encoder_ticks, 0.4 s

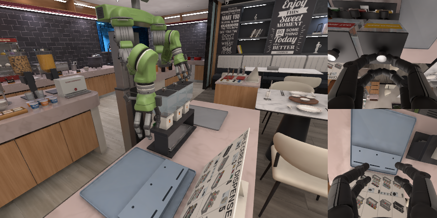R joints 40 45 31 25 136 126 -8, 542 -582 271, 0 0 -100, -24 97 0, 58, tips 19 -37 146, 18 37 147, -18 37 146, -18 -37 147. L joints -45 -5 81 50 38 -140 2, 477 -110 372, 38 -1 -92, -1 100 -1, 17, tips 18 15 146, 18 -18 146, -18 -6 141, -18 5 141. Torso joints 800. Base. Camera 851 -953 559, -50 77 -39, 85 53 -3
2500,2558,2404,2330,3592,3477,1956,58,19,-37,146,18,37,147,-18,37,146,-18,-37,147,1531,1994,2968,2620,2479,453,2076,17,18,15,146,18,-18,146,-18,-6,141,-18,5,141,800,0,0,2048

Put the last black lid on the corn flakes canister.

2499,2559,2403,2330,3592,3477,1956,58,19,-37,146,18,38,146,-18,37,146,-18,-37,147,1532,1992,2965,2623,2476,457,2073,22,18,18,146,18,-21,146,-18,-10,142,-18,9,142,800,0,0,2048
